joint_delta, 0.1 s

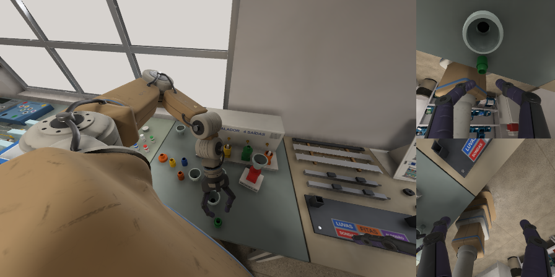R joints 137 17 -137 115 -44 33 -73, 337 -197 236, -10 2 -100, -27 -96 0, 126, tips 0 -74 146, 0 74 147. L joints 81 49 -107 130 -50 -1 -41, 207 150 90, -23 -47 -85, 90 -44 0, 36, tips 0 27 146, 0 -26 147. Torso joints 560. Base. Head 48 45. Camera 72 60 611, 47 52 -71, 74 -67 0

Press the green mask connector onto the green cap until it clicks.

R500500500501500500500500t500500500i500500500 L478470492482504498455501t500500500i500499500 B500500500
